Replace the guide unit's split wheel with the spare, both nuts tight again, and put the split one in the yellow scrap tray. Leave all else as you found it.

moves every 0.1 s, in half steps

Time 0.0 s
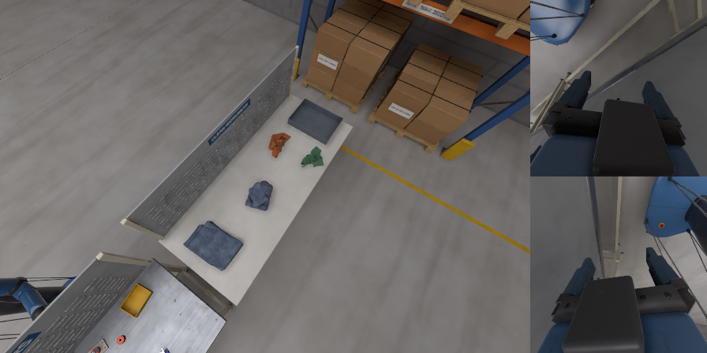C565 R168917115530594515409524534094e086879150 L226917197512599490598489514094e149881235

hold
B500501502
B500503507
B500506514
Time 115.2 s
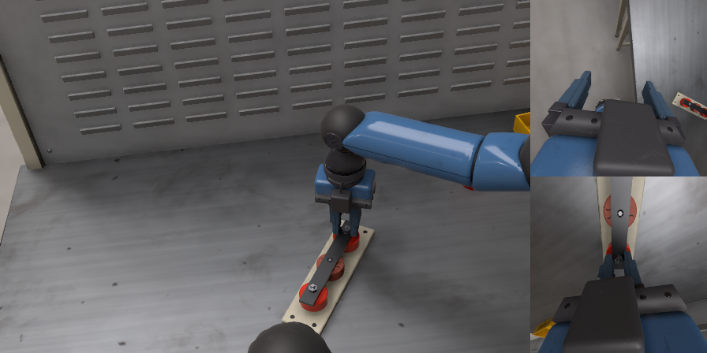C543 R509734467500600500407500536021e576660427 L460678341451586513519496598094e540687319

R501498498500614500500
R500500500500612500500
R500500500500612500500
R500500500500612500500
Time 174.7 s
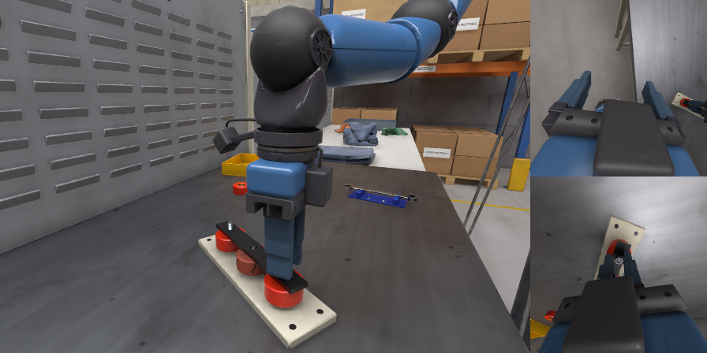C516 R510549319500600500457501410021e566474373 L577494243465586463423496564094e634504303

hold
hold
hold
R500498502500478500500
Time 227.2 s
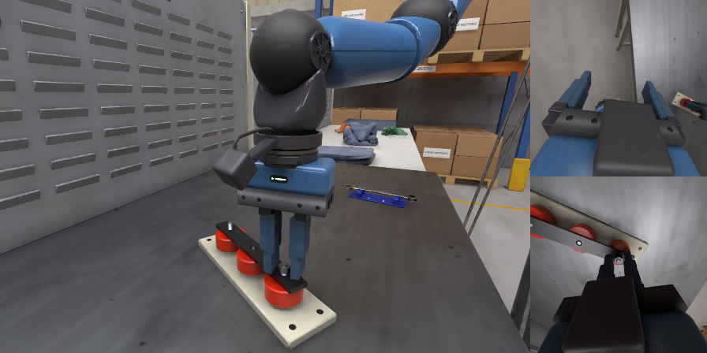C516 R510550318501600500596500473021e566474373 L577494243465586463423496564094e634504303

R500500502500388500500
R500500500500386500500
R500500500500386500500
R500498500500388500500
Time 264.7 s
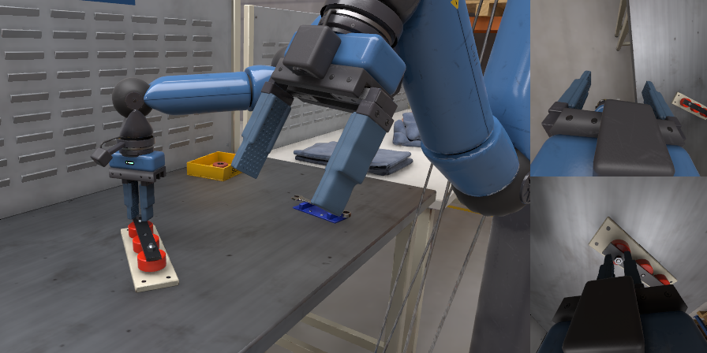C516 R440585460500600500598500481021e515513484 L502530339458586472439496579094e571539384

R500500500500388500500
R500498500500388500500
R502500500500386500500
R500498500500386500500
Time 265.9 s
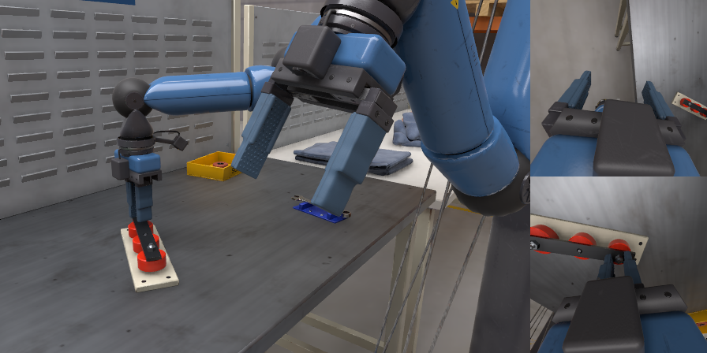C516 R440585460500600500425500566021e516513484 L502530339458586472439496579094e571539384

R500498500500386500500
R500500500500386500500
R500500500502386500500
R500498500500388500500
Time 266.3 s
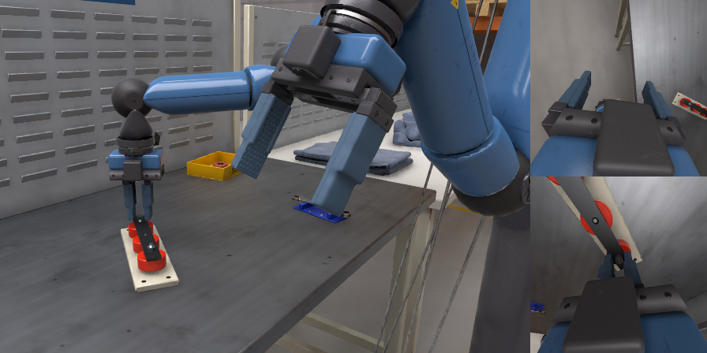C516 R440585460500600500401500484021e515513484 L502530339458586472439496579094e571539384

R500498500500388500500
R500500500500388500500
R500500500500414500479
R500498500500460500500
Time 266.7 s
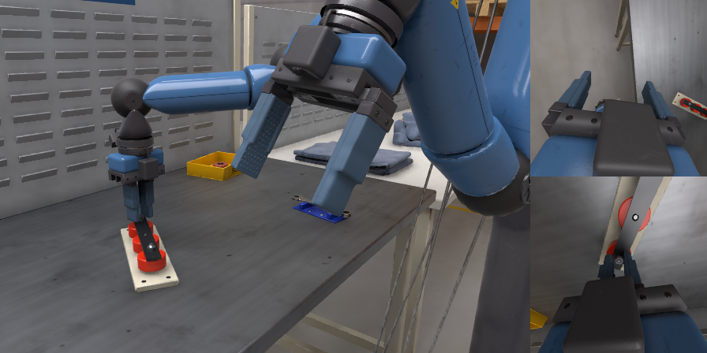C516 R440585460500600500442500419021e515512483 L502530339458586472439496579094e571539384

R500500500500490500500
hold
hold
hold
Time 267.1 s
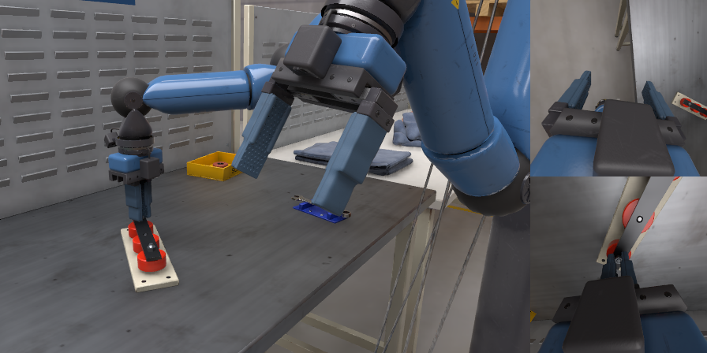C516 R440585460500600500446500416012e515512483 L502530339458586472439496579094e571539384

R500500500500526500500
R500500500500572500500
R500500500500604500500
R500500500500612500500
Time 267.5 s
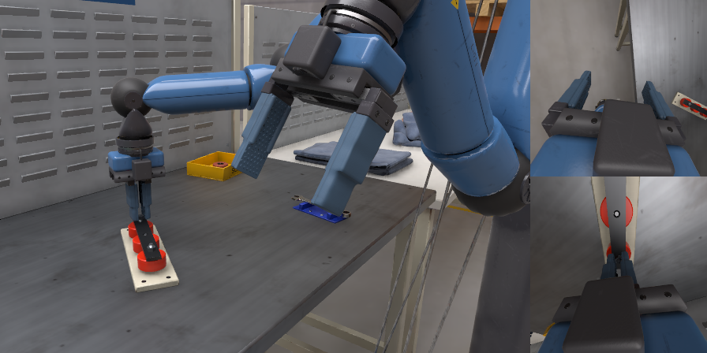C516 R440585460500600500408500460012e515512483 L502530339458586472439496579094e571539384

R500500500500612500500
R500500500500612500500
R500500500500612500500
R500500500500614500500
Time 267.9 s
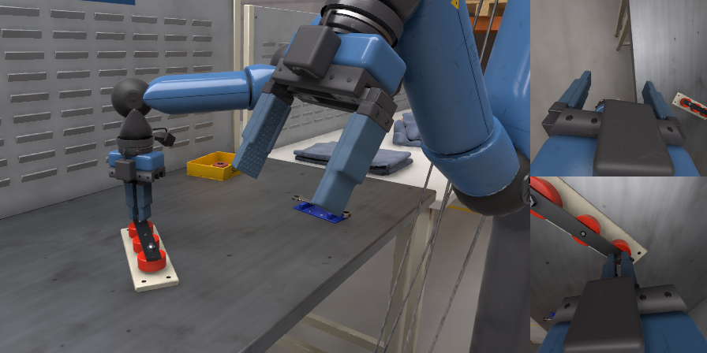C516 R440585460500600500410500545012e515512484 L502530339458586472439496579094e571539384

R500500500500614500500
R500500500500612500500
R500500500500612500500
R500500500500614500500
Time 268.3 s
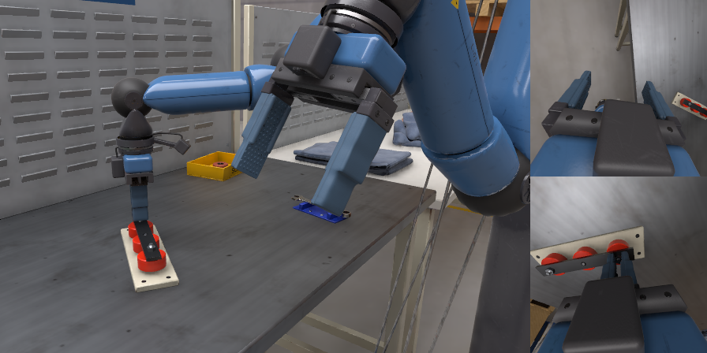C516 R440585460500600500477500597012e515512484 L502530339458586472439496579094e571539384

R500500500500614500500
R500500500500612500500
R500500500500612500500
R500500500500612500500
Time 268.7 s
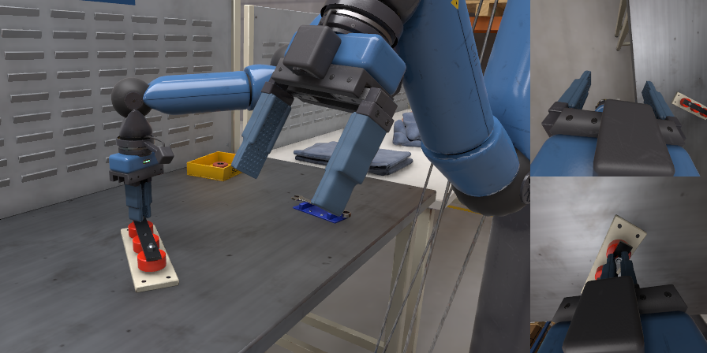C516 R440585460500600500559500580012e515512484 L502530339458586472439496579094e571539384

R500500500500612500500
R500500500500614500500
R500500500500614500500
R500500500500612500500
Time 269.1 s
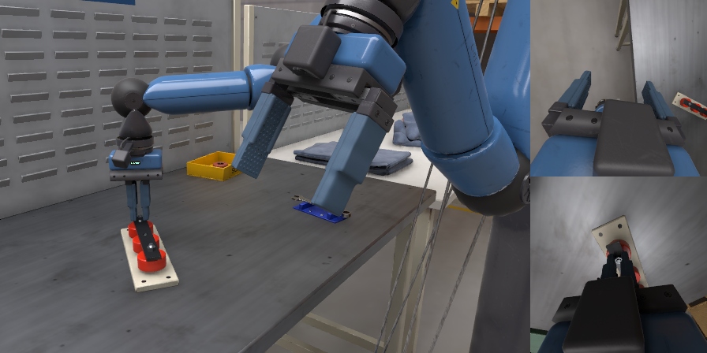C516 R440585460500600500600500506012e515512484 L502530339458586472439496579094e571539384

R500500500500612500500
R500500500500614500500
R500500500500614500500
R500500500502612500500
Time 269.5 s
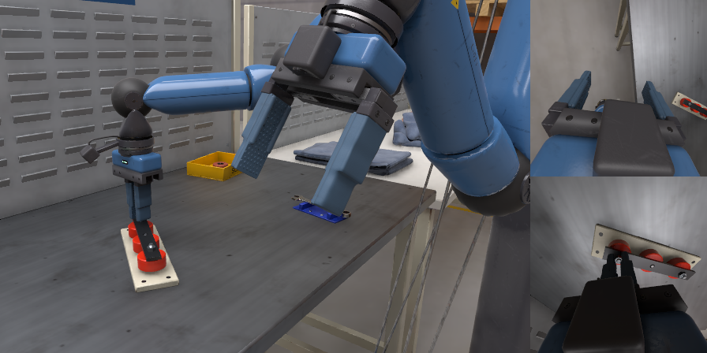C516 R440585460500600500569500427012e515512484 L502530339458586472439496579094e571539384

R500500500502586500500
R500500500500540500500
hold
hold
R500500500500500500510
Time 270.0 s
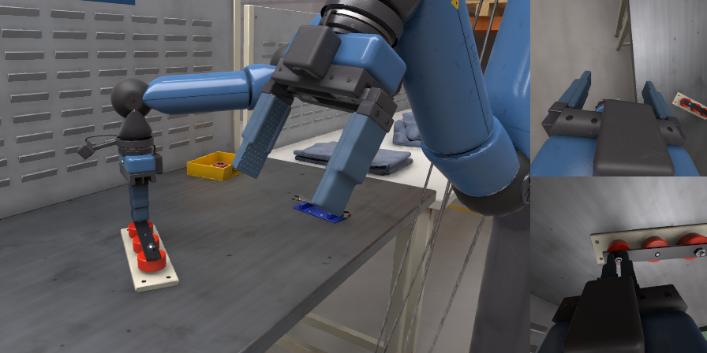C516 R440585460500600500545500411012e515512483 L502530339458586472439496579094e571539384

R500500500500500500509
hold
hold
R502498500500492500500
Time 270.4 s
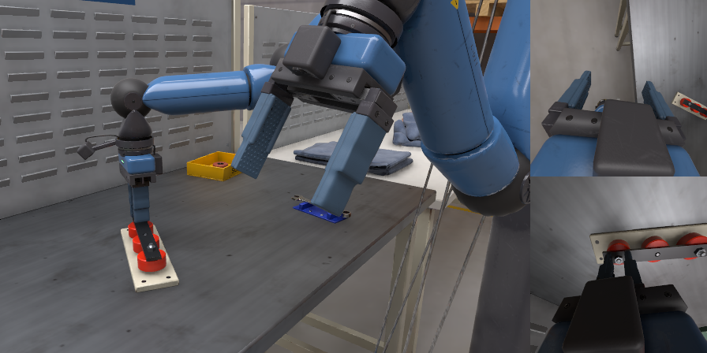C516 R440585460500600500545500411022e515512483 L502530339458586472439496579094e571539384

R502498500500452500500
R500500500500408500500
R500500500500390500500
R500500500500388500500
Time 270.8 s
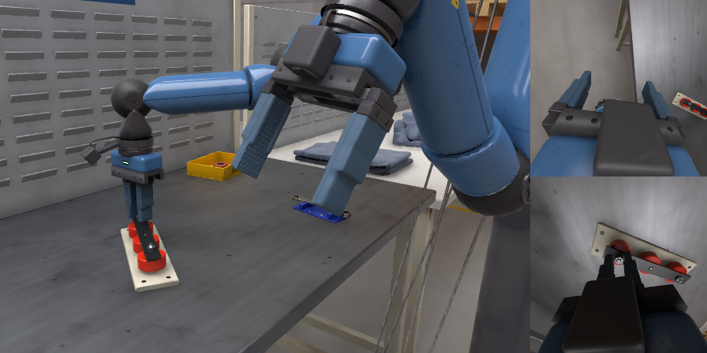C516 R440585460500600500587500451021e515512483 L502530339458586472439496579094e571539384

R500500500500388500500
R500500500500388500500
R502500500500386500500
R502498500500386498500
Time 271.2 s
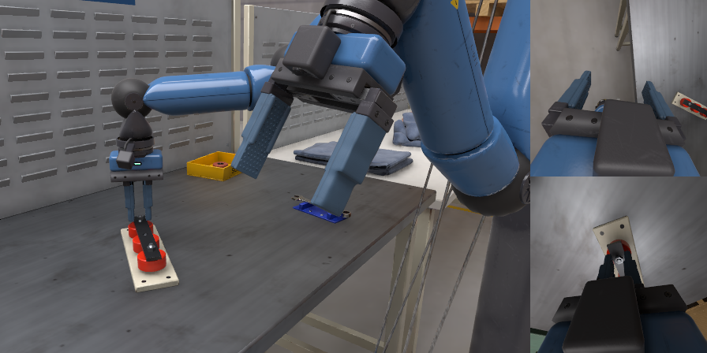C516 R440585460500600500594500535021e515513483 L502530339458586472439496579094e571539384

R500498500500386498500
R500498500498388500500
R500500502498388500500
R500500502500386500500
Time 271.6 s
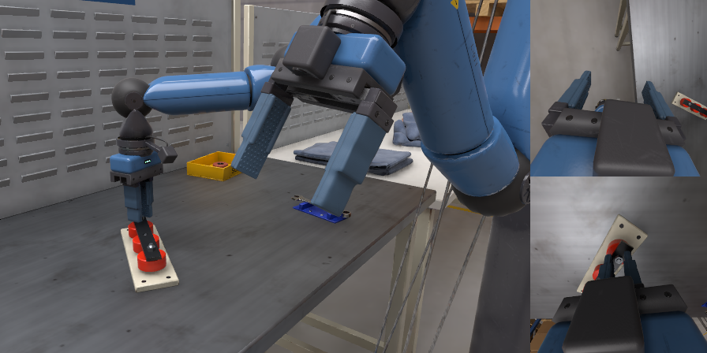C516 R440585460500600500534500594021e515513484 L502530339458586472439496579094e571539384

R500500500500388500500
R500500500500388500500
R500498500500386500500
R500498500500388500500
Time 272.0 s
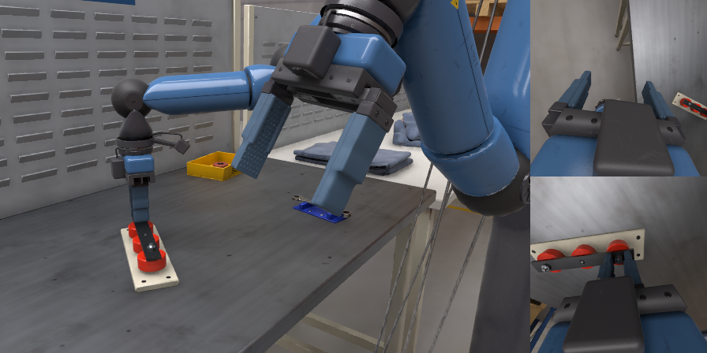C516 R440585460500600500449500586021e515512484 L502530339458586472439496579094e571539384

R500500500500388500500
R502500500500386500500
R502498500500386500500
R500500500500388500500
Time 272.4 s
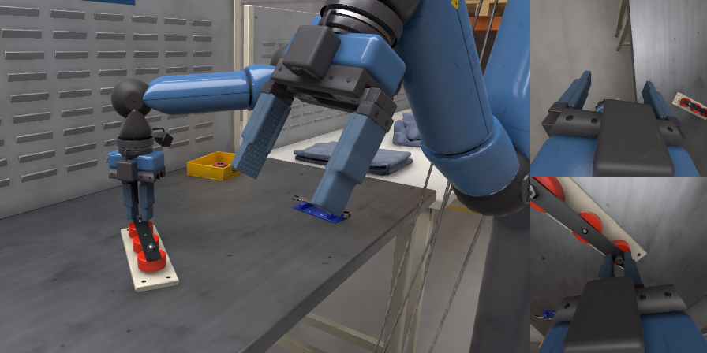C516 R440585460501600500401501516021e515512484 L502530339458586472439496579094e571539384

R500500500500388500500
R500500500500388500500
R500500500500388500500
R500498500500394500479
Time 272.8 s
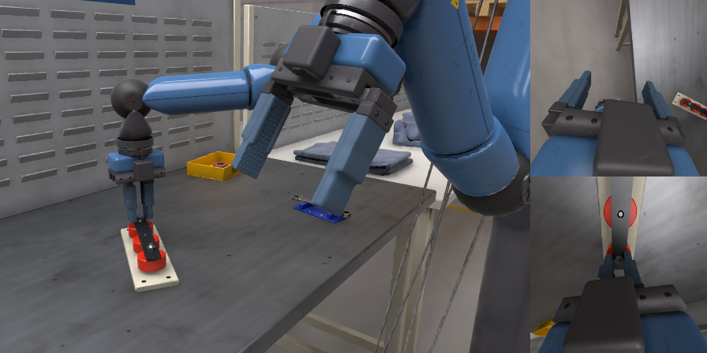C516 R440585460501600500424501435021e515512483 L502530339458586472439496579094e571539384

R500498500500434500500
hold
hold
hold
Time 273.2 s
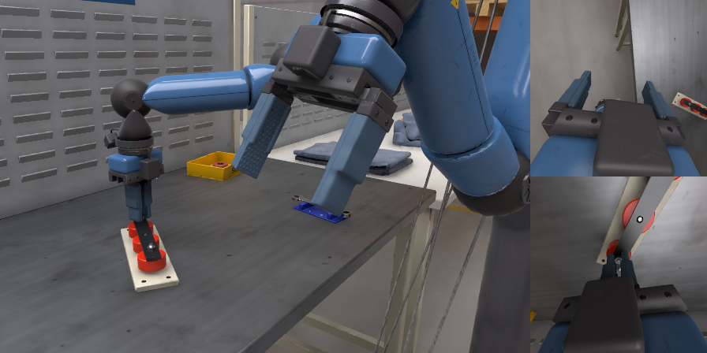C516 R440585460501600500445501416012e515512483 L502530339458586472439496579094e571539384

hold
R500500500500508500500
R500500500500548500500
R500500500500592502500
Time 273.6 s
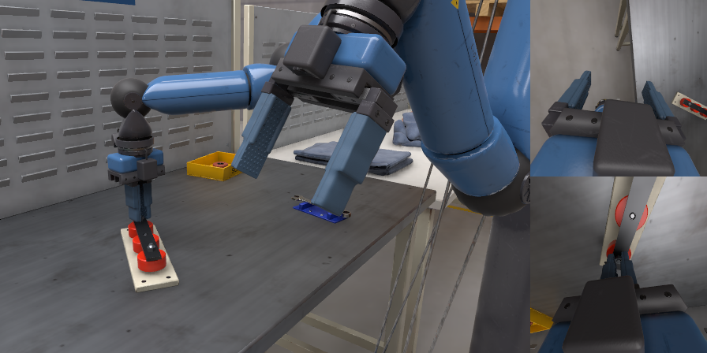C516 R440585460501600500426501433012e515512483 L502530339458586472439496579094e571539384

R500500500500608502500
R500500500500612500500
R500500500500612500500
R500500500500614500500
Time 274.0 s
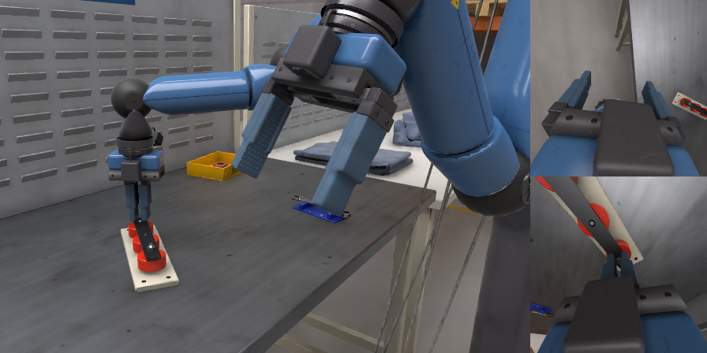C516 R440585460500600500401500513012e515512483 L502530339458586472439496579094e571539384

R500500500500614500500
R500500500500612500500
R500500500500612500500
R500500500500614500500
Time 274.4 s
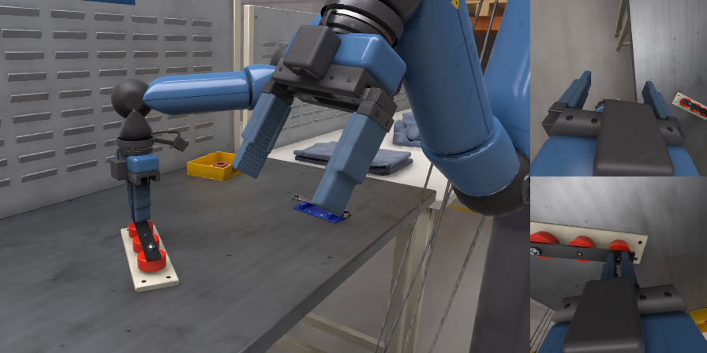C516 R440585460500600500447500585012e515512483 L502530339458586472439496579094e571539384

R500500500500614500500
R500500500500612500500
R500500500500612500500
R500500500500612500500
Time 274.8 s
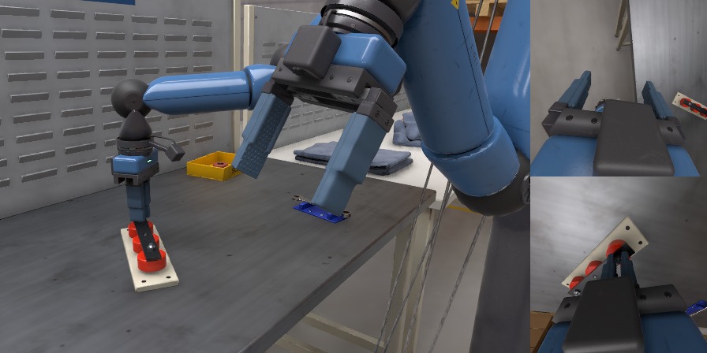C516 R440585460500600500530500595012e515512484 L502530339458586472439496579094e571539384

R500500500500612500500
R500500500500614500500
R500500500500614500500
R500500500500612500500
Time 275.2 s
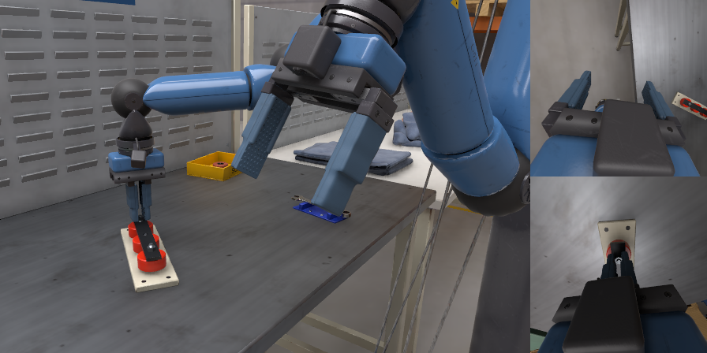C516 R440585460500600500593500538012e515512484 L502530339458586472439496579094e571539384

R500500500500612500500
R500500500502614500500
R500500500502614500500
R500500500500612500500
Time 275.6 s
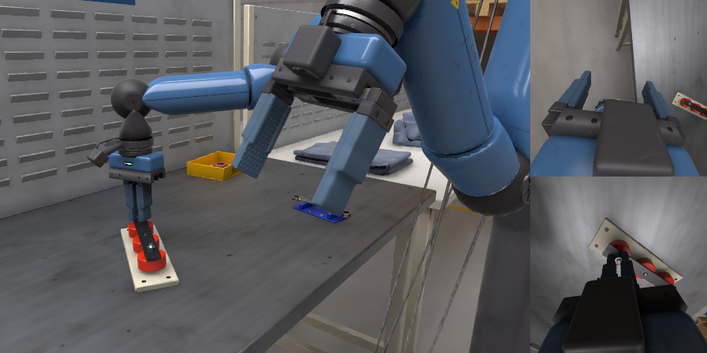C516 R440585460501600500588500453012e515512483 L502530339458586472439496579094e571539384

R500500500500612500500
R500500500500604500500
R500500500500564500500
R500500500500522500500
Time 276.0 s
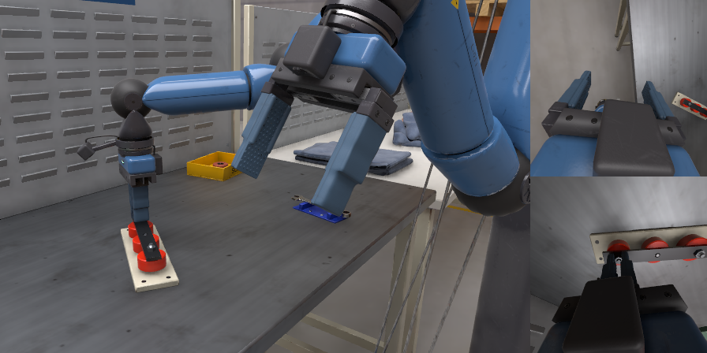C516 R440585460501600500546500411012e515512483 L502530339458586472439496579094e571539384

hold
hold
R500500500500500500510
R500500500500500500509
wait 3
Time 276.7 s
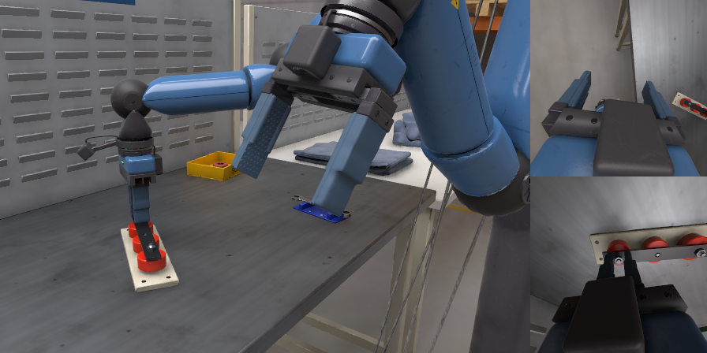C516 R440586460501600500545500411021e515512483 L502530339458586472439496579094e571539384

hold
R502498500500474500500
R502498500500428500500
R500500500500398500500
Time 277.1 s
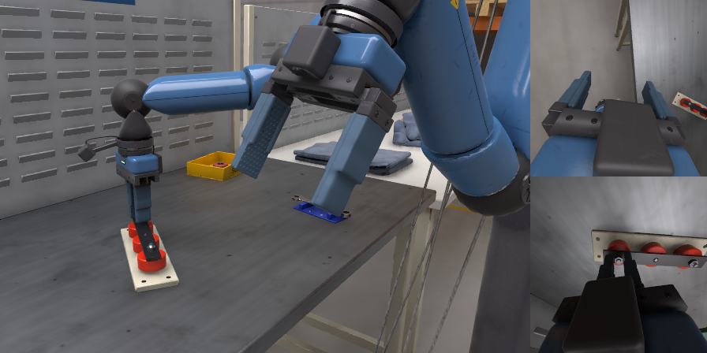C516 R440585460501600500567500426021e515512483 L502530339458586472439496579094e571539384

R500500500500388500500
R500498500500388500500
R500500500500388500500
R502500500498386500500
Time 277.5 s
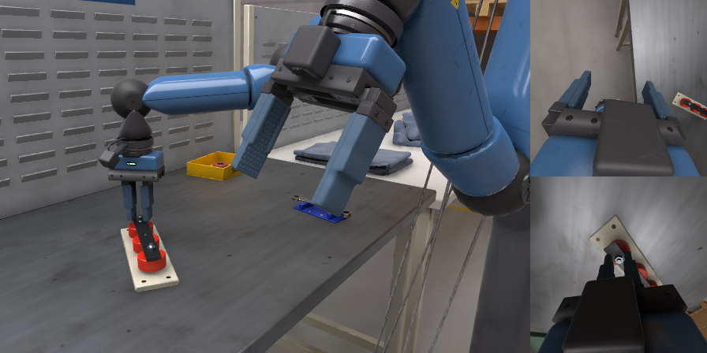C516 R440585460500600501600500503021e515512483 L502530339458586472439496579094e571539384

R502500500498386500500
R500500502500388500500
R500500502500388500500
R500498500500388500500
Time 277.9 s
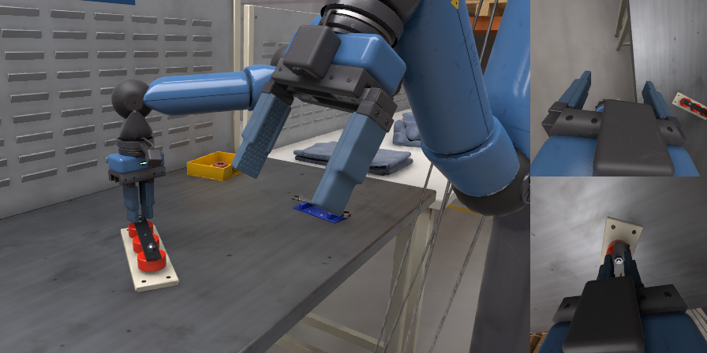C516 R440586460500600500562500579021e515512484 L502530339458586472439496579094e571539384

R500498500500388500500
R500500500500386500500
R500500500500388500500
R502498500500388500500
